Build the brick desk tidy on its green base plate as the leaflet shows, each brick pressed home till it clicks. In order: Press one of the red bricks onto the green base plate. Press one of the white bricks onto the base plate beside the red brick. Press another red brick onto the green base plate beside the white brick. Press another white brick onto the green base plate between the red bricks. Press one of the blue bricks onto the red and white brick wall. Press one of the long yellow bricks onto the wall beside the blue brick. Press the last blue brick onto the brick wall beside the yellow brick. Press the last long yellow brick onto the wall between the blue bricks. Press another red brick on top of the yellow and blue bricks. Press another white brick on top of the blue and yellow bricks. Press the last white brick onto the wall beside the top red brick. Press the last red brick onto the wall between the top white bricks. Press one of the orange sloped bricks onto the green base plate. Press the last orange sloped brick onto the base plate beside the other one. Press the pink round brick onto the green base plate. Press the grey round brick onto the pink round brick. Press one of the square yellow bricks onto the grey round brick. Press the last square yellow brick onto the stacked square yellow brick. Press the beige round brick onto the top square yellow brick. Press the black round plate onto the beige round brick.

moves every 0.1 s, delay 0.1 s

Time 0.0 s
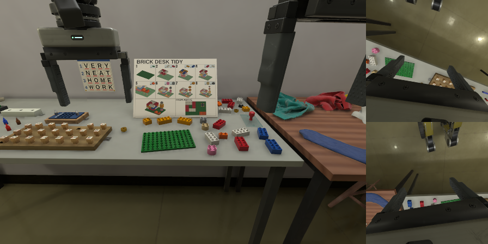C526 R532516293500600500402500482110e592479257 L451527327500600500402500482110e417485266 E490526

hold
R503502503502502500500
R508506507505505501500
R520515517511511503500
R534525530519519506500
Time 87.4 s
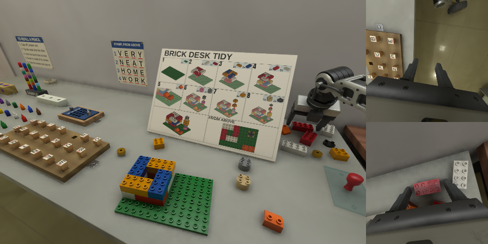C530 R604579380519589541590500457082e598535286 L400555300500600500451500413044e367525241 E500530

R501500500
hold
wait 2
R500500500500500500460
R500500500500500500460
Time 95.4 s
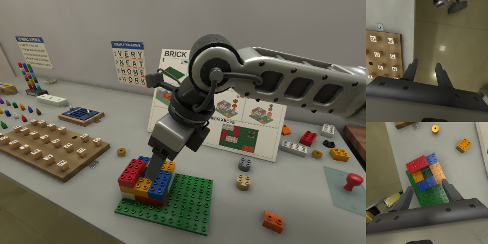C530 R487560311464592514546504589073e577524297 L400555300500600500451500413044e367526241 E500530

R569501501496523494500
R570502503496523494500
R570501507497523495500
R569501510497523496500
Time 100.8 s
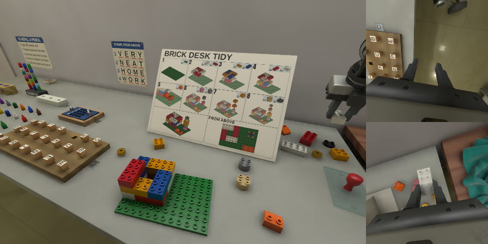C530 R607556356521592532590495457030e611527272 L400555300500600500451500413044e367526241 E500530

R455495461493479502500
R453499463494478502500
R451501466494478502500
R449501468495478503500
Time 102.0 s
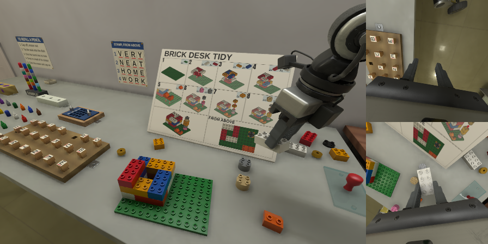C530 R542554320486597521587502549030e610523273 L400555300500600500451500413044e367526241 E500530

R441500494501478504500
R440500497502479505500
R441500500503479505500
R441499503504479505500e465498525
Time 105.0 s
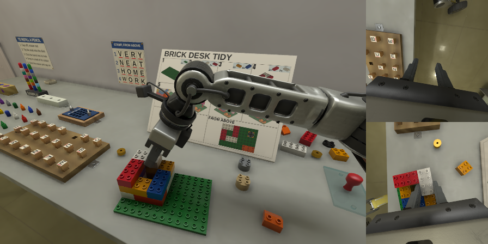C530 R475569324456589511523500597030e568532301 L400555300500600500451500413044e367526241 E500530

hold
R501509499499500497500
R502504499499500499500
R502501499499500500500
R501500499
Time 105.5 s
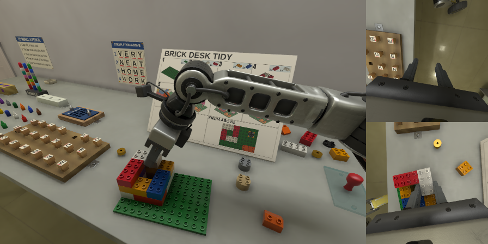C530 R475568324456589511523500597030e569532301 L400555300500600500451500413044e367526241 E500530

hold
hold
R500500500500500500520
hold
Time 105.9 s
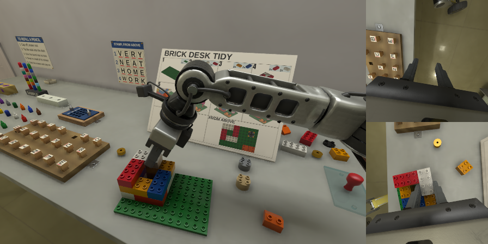C530 R476568324456589510523500597031e569532301 L400555300500600500451500413044e367526241 E500530

hold
hold
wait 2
R501497499
R501492499
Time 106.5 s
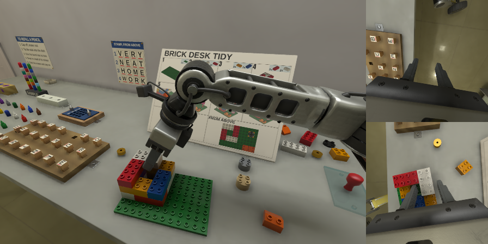C530 R476568324456589510523500597050e569532301 L400555300500600500451500413044e367526241 E500530

R511485494500501500500
R526478486500502500500
R544479479500504500500
R556488475500505500500
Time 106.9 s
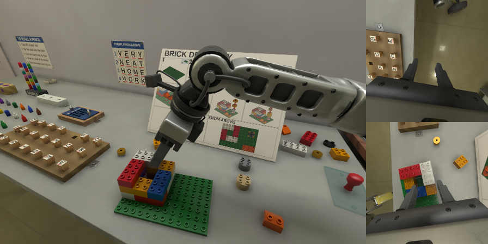C530 R483561319456589511525500597050e574529299 L400555300500600500451500413044e367526241 E500530

R564497476500506500500e560500466
R568500480499506499500e561502458
R570501486499506499500
R571501494499505499500
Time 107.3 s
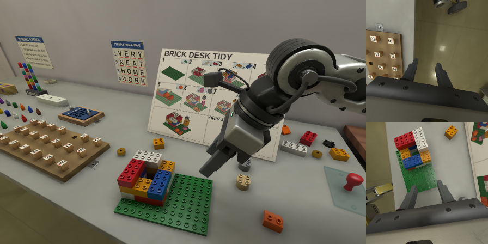C530 R514559310457589516534500594050e604530280 L400555300500600500451500413044e367526241 E500530

R572501503499505499500
R571501511499506499500
R568501520500506499500
R566501529500506500500
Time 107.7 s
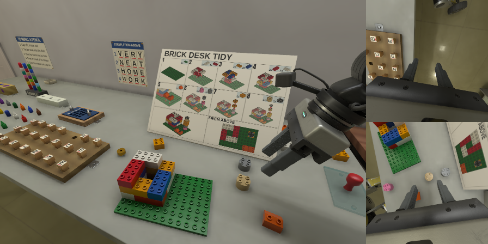C530 R540559313459589518541500591050e616532264 L400555300500600500451500413044e367526241 E500530

R562503536500506500500
R558508542500506500500
R554515547500506499500e497501508 Le500500500
R549522551500506499500
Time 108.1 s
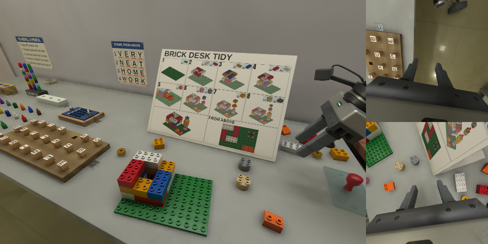C530 R566561329460589522549501587050e620534256 L400555300500600500451500413044e367526241 E500530

R539524546500505500500
R527525533500504500500
R515519519
R505512509501501499500
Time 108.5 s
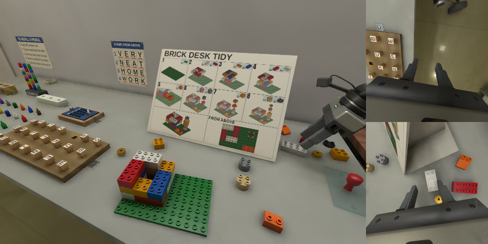C530 R581571345461589524554501584050e617536263 L400555300500600500451500413044e367526241 E500530

hold
R500502500
hold
hold
hold
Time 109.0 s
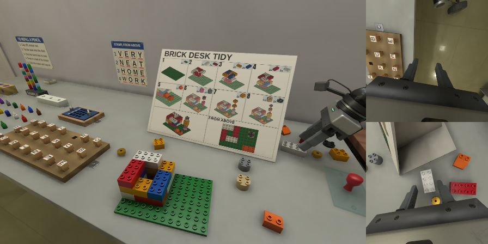C530 R581573347462589524554500584050e617537264 L400555300500600500451500413044e367526241 E500530

R500509501
R500517502
R500517502
R500512501
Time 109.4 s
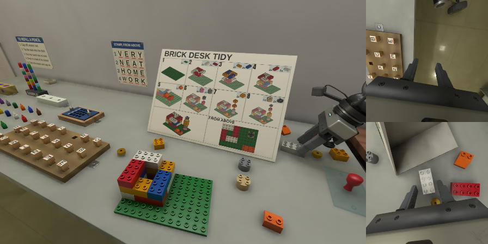C530 R581578347462589524554500584050e616538264 L400555300500600500451500413044e367526241 E500530

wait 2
R500500500
hold
R500500500500501500460
R500500500500501500460
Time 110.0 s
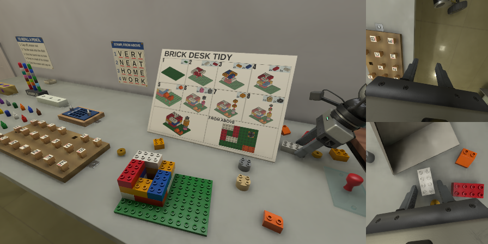C530 R581580347462589525554500584050e616539264 L400555300500600500451500413044e367526241 E500530

R500500500500500500462
hold
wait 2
R500499500
R500494500
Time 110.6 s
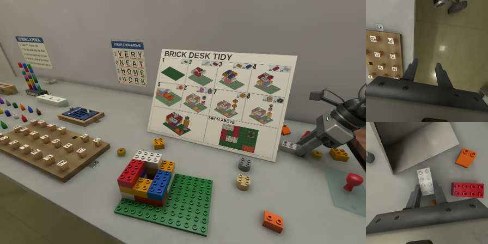C530 R581580347462589525555500584030e617539263 L400555300500600500451500413044e367526241 E500530

R500486498
R501471489500499500500
R499458478500498500500
R484454465500496500500
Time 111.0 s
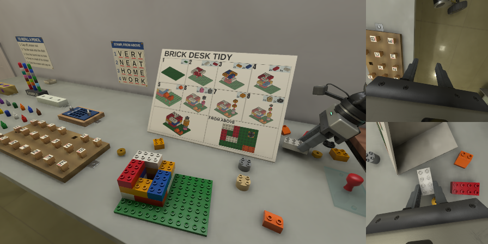C530 R581571344462589525554500584030e618536261 L400555300500600500451500413044e367526241 E500530

R467460458500495499500
R453475461499494499500
R445489468499494500500e499494501
R439498474499494501500
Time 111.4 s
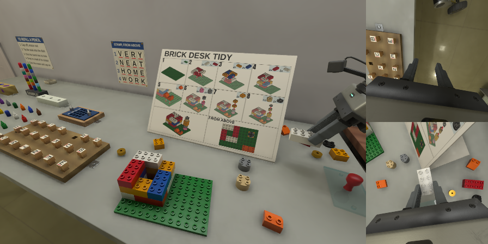C530 R570557330462589523549499587030e620534257 L400555300500600500451500413044e367526241 E500530

R437500477499494501500
R437501480500494501500
R437500483500494500500
R436500484500494501500
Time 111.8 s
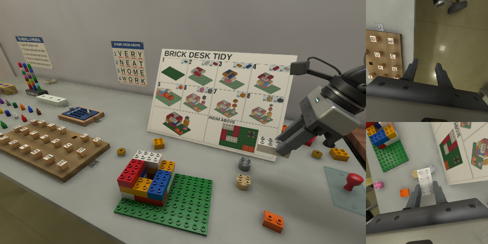C530 R544557320460590519542500591030e616532264 L400555300500600500451500413044e367526241 E500530

R436500485500494501500e472492538
R437500486500494501500e467489538
R437500487500494500500
R437500488500494501500
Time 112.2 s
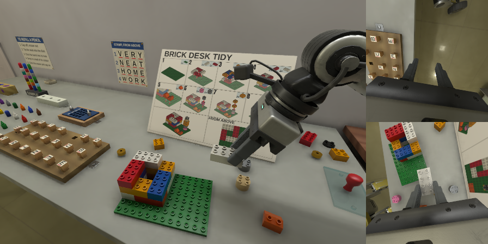C530 R517557313458589515534500594030e604529280 L400555300500600500451500413044e367526241 E500530

R437500489500495501500
R440503490500495501500
R446506492500495501500
R465509495
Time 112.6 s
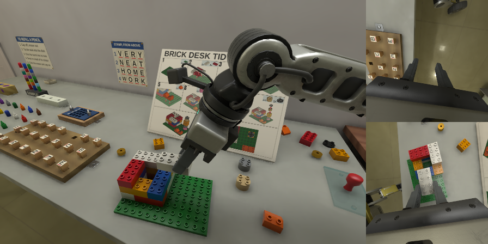C530 R490557308457590511526500597030e584525295 L400555300500600500451500413044e367526241 E500530

R483511497500499501500
R495508499
R499505500
hold
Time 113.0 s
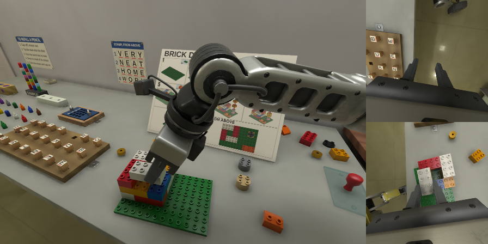C530 R480561306456589510523500597030e575526298 L400555300500600500451500413044e367526241 E500530

hold
hold
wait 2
R500504500
R501508500
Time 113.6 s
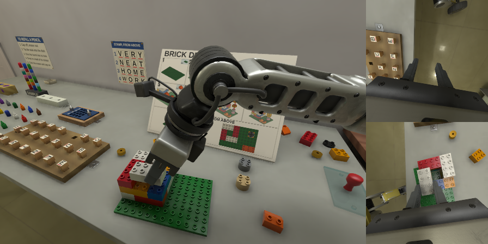C530 R480562306456589510523500597030e575527298 L400555300500600500451500413044e367526241 E500530

R500510500
R499509500
R499508500
R499506501
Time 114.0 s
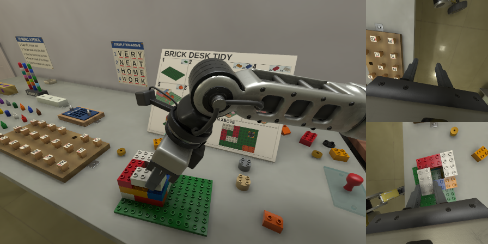C530 R480566306456589510523500597030e575529299 L400555300500600500451500413044e367526241 E500530

R500505501
R500505500
R500507500500499499500
R499509500
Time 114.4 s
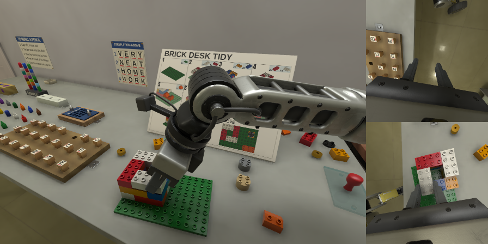C530 R480568306456589510523500597030e575530299 L400555300500600500451500413044e367526241 E500530

R499513500499500498500
R500516500498500496500
R500515500498500495500
hold
